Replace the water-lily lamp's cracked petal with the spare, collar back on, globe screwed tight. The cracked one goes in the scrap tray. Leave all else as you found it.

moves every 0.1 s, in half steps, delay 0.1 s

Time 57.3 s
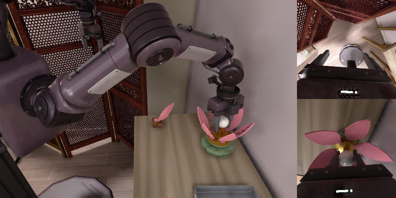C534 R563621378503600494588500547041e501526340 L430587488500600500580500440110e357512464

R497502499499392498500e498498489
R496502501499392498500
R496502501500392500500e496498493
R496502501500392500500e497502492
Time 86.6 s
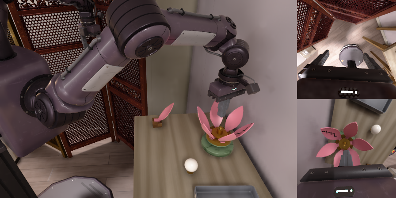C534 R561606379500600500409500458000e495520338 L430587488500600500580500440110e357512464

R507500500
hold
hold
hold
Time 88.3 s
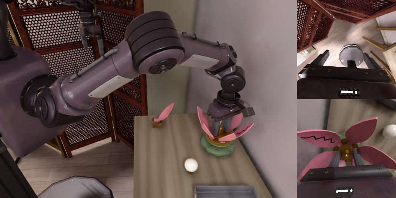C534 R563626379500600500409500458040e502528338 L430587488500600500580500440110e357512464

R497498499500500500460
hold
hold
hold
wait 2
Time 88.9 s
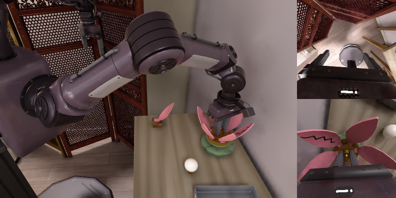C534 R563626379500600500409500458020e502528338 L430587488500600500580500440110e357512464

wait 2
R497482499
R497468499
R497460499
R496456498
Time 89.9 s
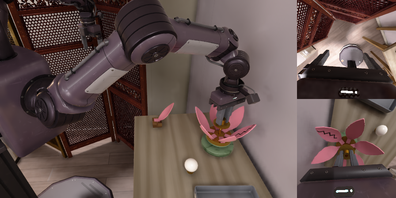C534 R563612379500600500409500459019e498522339 L430587488500600500580500440110e357512464

R422440502500540500500
R403464502500550500500
R397488504498554501500
R398506503498556501500e478506450
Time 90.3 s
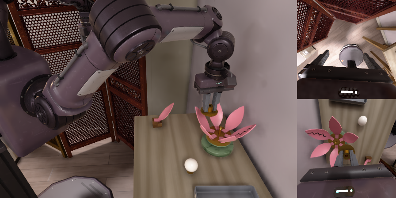C534 R547599379501600501401501487019e490518328 L430587488500600500580500440110e357512464

R406532503500552500500e486514454
R416556503501544502500e501524461
R439576502501532502500e518532476
R462590501500520500500
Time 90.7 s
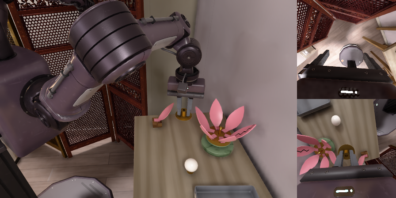C534 R527606380500600500403500526019e487522317 L430587488500600500580500440110e357512464

R481598501500510500500
R492598498
R496584498
R497566499
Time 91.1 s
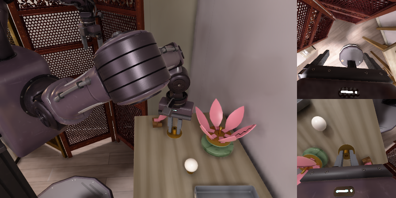C534 R522628380500600500406500535019e495531316 L430587489500600500580500440110e357512464

R497542499
R497524499
R497516499
R497512499500500500521
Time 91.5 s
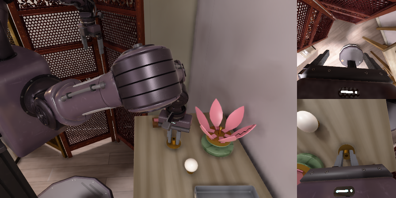C534 R522639380500600500406500535019e499536317 L430587488500600500580500440110e357512464

R497506499
hold
hold
hold
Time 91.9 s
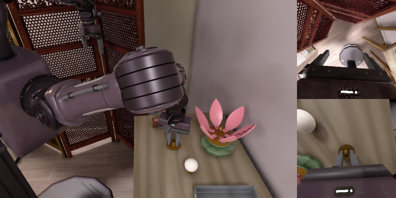C534 R522641380500600500406500535019e500536318 L430587488500600500580500440110e357512464

hold
hold
hold
R499480498
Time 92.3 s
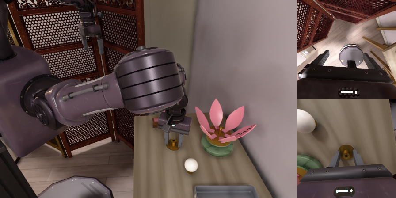C534 R522641380500600500406500535040e500537318 L430587488500600500580500440110e357512464

R499458498
R497432499
R497412499500500500521
R497400499
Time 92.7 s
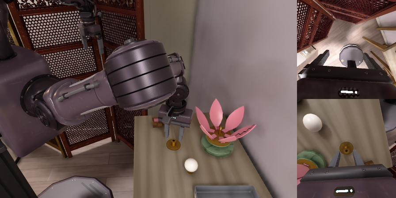C534 R522630380500600500406500535040e497533316 L430587488500600500580500440110e357512464

R499398498500498500500
R512400497497490499500
R529408493494476502500
R555432489488452503500
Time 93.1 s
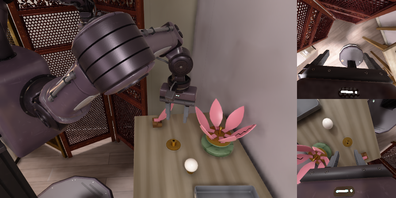C534 R524608380500600499404501529054e488524315 L430587488500600500580500440110e357512464

R582458486484432501500
R595478484482422498500e509468593
R600490484481418496500e525494577
R603496482481418493500e528506560
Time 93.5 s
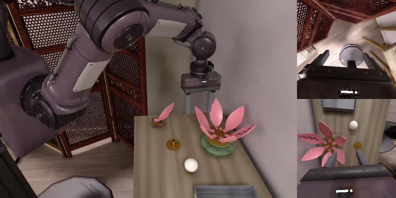C534 R543600377503599487403500477061e486514331 L430587489500600500580500440110e357512464

R605500481484418491500e526512543
R602502483487422487500e524516525
R591506485488430486500e520516516
R564512488492450491500
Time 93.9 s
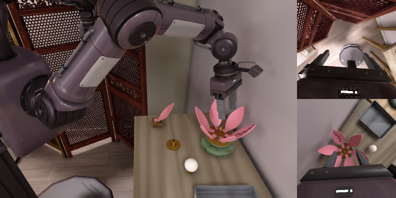C534 R566600374520596482433500426061e492516341 L430587488500600500580500440110e357512464

R536516493496472493500
R517510496499488496500
hold
hold
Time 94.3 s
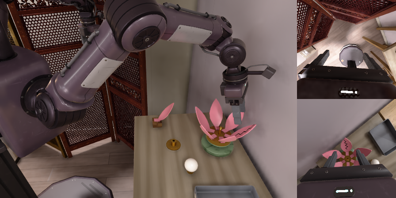C534 R574603372526595484448500414061e494518342 L430587488500600500580500440110e357512464

hold
R501510497
R504526495
R509544492
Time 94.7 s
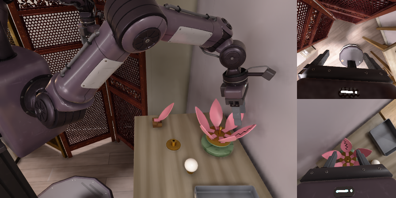C534 R574605372526595484448500414061e494518341 L430587489500600500580500440110e357512464

R512556489499498498500
R513552491
R510542493
R506530494
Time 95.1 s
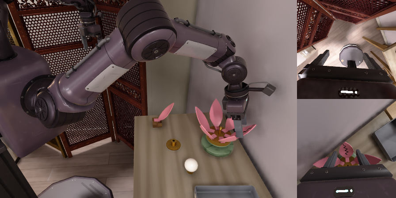C534 R578617370527595484449500414061e498523341 L430587488500600500580500440110e357512464

R504520495
R501510497
hold
hold
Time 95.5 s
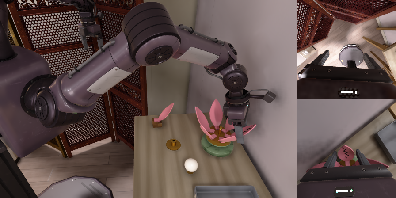C534 R579621369527595484449500414061e501525342 L430587488500600500580500440110e357512464

hold
hold
R497498499500500500497
R497498499500500500496
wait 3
R497496499500500500497
hold
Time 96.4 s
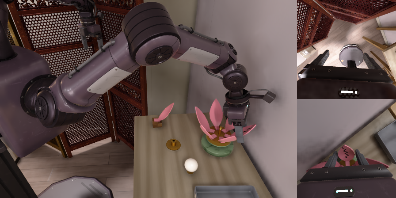C534 R579621369527595484449500414057e501526342 L430587488500600500580500440110e357512464

R497498499502500499497
hold
R496498498500500500497
hold
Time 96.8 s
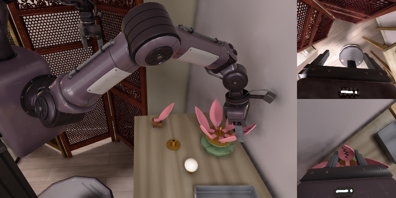C534 R579621369527595485449501414051e501526341 L430587488500600500580500440110e357512464

hold
R497498499500500500497
hold
R497496499
R497484499500500500497
R497470499
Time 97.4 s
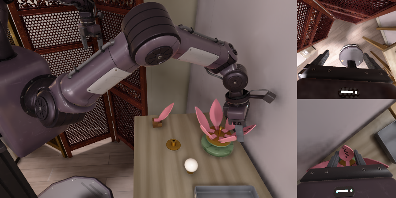C534 R579621369527595484449500414047e501525341 L430587488500600500580500440110e357512464

R497460499
R497448499
R497426499500500500497
R497408495500506500496e470464527
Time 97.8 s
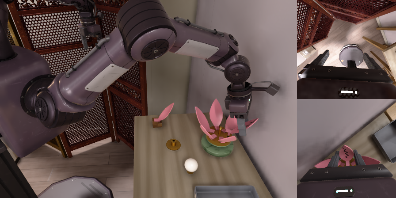C534 R579613369527595485449500414045e498522342 L430587488500600500580500440110e357512464

R487408480501528502508e472466533
R477418462503552505500e486484526
R471446450506572506508
R468476442506586506500
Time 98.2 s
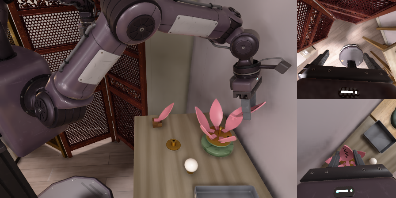C534 R576593365522596481432501427042e492515346 L430587489500600500580500440110e357512464

R466492438508590504500
R464498442509590503500e509508499
R464500442509590503500e502502496
R466496446509588499500e498498487
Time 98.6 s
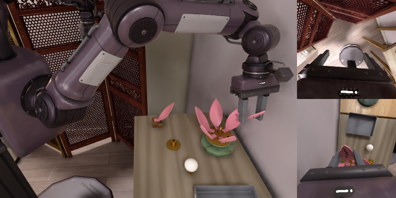C534 R570591352503598479401500486042e493517345 L430587488500600500580500440110e357512464

R466498446508588497500e492496474
R468500445508590497500e488498467
R470498443508590494500e483498456
R471500445507590493500e477496448
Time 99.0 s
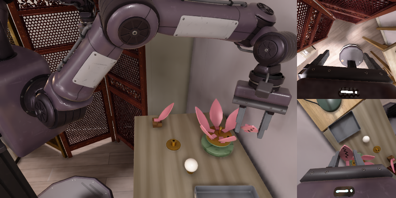C534 R563590340493599488415500553042e491516339 L430587488500600500580500440110e357512464

R471498445506590491500e473498438
R472498444504590492500e471502438
R473508446502588492500e470510433
R473522446499588491500e466514431
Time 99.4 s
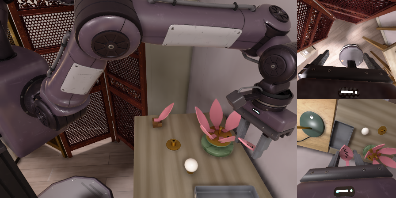C534 R557591327494600498469500595042e484515324 L430587488500600500580500440110e357512464

R478552452500576493500e474530428
R482578462500560493500e487546430
R490588478499536496500
R494584492499514498500
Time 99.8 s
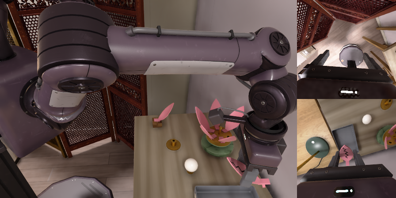C534 R552602317499600501526499597042e478522308 L430587488500600500580500440110e357512464

R497564499499504498500
R497540502
R497518499
hold
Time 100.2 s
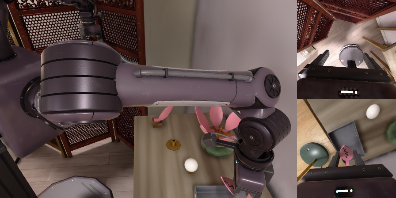C534 R552617316500600500533500594042e479528302 L430587489500600500580500440110e357512464

hold
hold
hold
R500510500
R504526502
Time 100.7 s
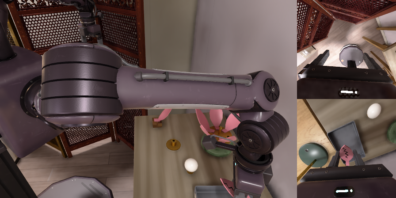C534 R552618316500600500533500595042e480529302 L430587488500600500580500440110e357512464

R509548503
R512562504
R507558503
R497548502
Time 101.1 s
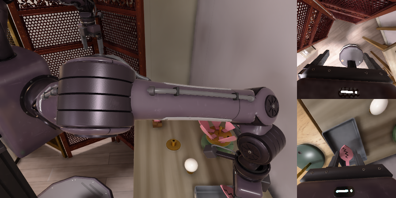C534 R555628317500600500533500595042e484534301 L430587488500600500580500440110e357512464

R489536502
R486528504500500500500
R486524504
R488522503500500500515
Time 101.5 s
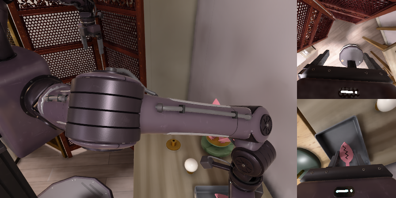C534 R553637317500600500533500595042e486537300 L430587488500600500580500440110e357512464

R494512502
hold
hold
hold
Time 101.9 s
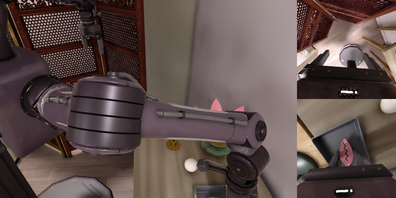C534 R552641318500600500533500595046e486538300 L430587488500600500580500440110e357512464

R497498499
hold
hold
hold
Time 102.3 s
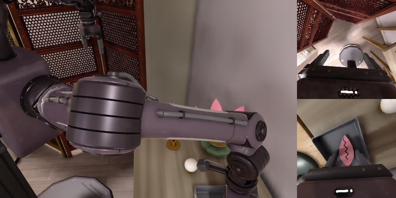C534 R552641318500600500533500595057e486538300 L430587488500600500580500440110e357512464

hold
R497480499
R497460499
R497434499
R496414501500498500504
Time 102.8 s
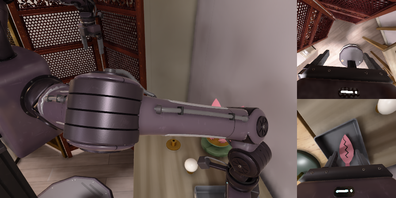C534 R552637318500600500533500595057e485536300 L430587488500600500580500440110e357512464

R493404507500492500500
R489404519499480503500
R478418539501456504500
R468440560502434506500
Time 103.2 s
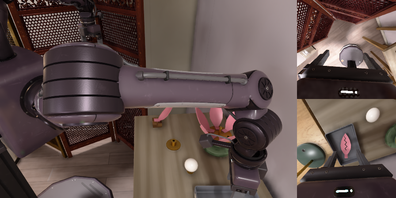C534 R551617320500600500525500597061e480528303 L430587488500600500580500440110e357512464

R459464573500420507500
R457484577498414508500
R457494577498412508500
R460498577497412507500e515490526
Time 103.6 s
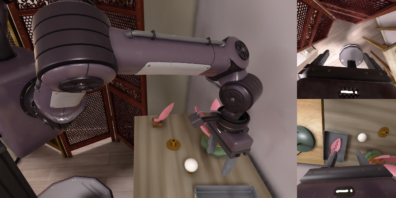C534 R543608335495600498467500594061e477519310 L430587489500600500580500440110e357512464

R459498575494412506500e518494524
R459498575494412506500e515488533
R461498574493414504500e518494531
R462498576495414503500e516492535
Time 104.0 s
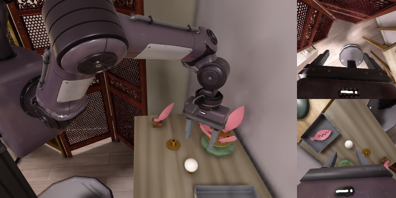C534 R535608352494599489415500552061e480516317 L430587488500600500580500440110e357512464

R463498578494412502500e521494534
R463498578493412500500e519494536
R464498577493414500500e521500534
R464498577493414497500e516496538
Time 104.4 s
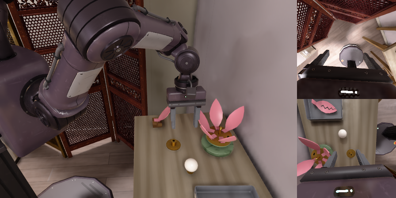C534 R527608370503598482401500486061e483514324 L430587489500600500580500440110e357512464

R464498579495412496500e519500536
R462498580495412496500e519500536
R465498581495414496500e521504534
R466498583497414495500e522510533
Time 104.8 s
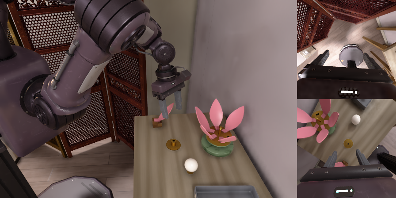C534 R519608388518597483432500427061e487514331 L430587488500600500580500440110e357512464

R467502580498418494500e519508528
R470504570500426493500e518508527
R479508552501444494500e522514519
R488512532502466499500e519514514
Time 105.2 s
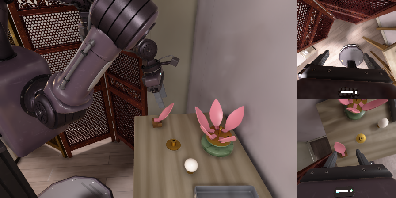C534 R512608405530595496489500401061e491516338 L430587489500600500580500440110e357512464

R496508515500484500500e509506511
hold
hold
hold
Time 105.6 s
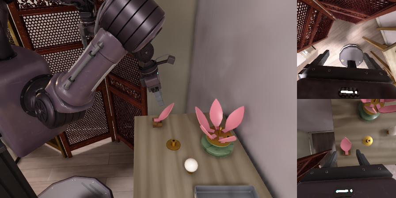C534 R511610410531595501505500400061e493517340 L430587489500600500580500440110e357512464

hold
hold
R499498498
R501498497
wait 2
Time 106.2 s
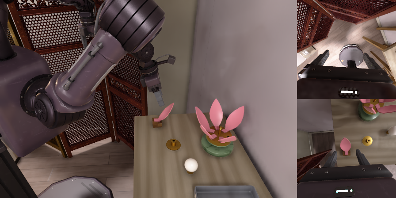C534 R511610410531595501505500400061e493518339 L430587489500600500580500440110e357512464

hold
R501512502
R507530503
R514550503e526522521
R518562505502500499500e540540521
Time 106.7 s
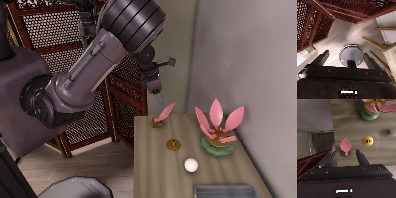C534 R512613410531595501505500400061e494518341 L430587488500600500580500440110e357512464

R518560502e538538521
R514550500
R509536499
R506524498
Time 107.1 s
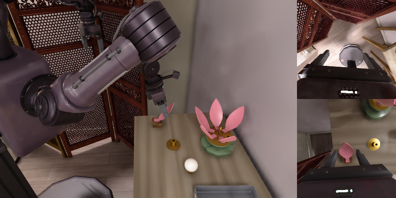C534 R517627411531595501505500400061e501525345 L430587489500600500580500440110e357512464

R503510501
hold
R497498499
hold
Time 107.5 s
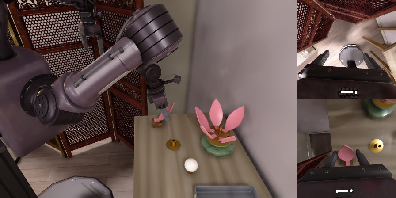C534 R518630411531595502505500400061e502527346 L430587489500600500580500440110e357512464

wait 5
R497498499500500500497
R497498499500500500496
hold
hold
hold
R497498499500500500497
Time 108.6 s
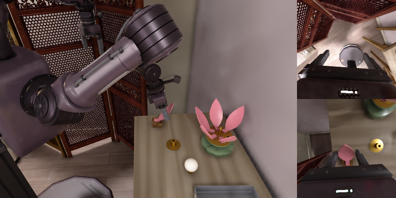C534 R518630411531595502505500400057e502527346 L430587489500600500580500440110e357512464

hold
R500498500500500500497
hold
R497498499500500500497
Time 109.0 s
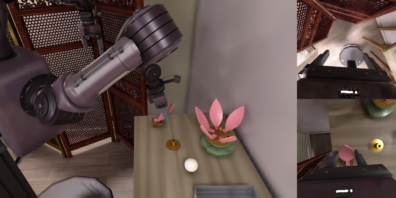C534 R518630411531595502505500400051e502527346 L430587489500600500580500440110e357512464

hold
hold
R497492499500500500497
R499480498
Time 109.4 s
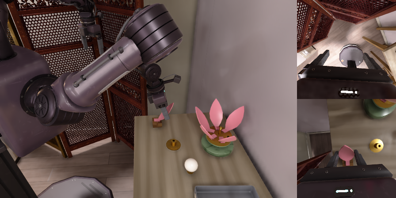C534 R518630411531595502505500400048e502527346 L430587489500600500580500440110e357512464

R499466498
R497454499
R497436499500504500500
R499414498500514500500
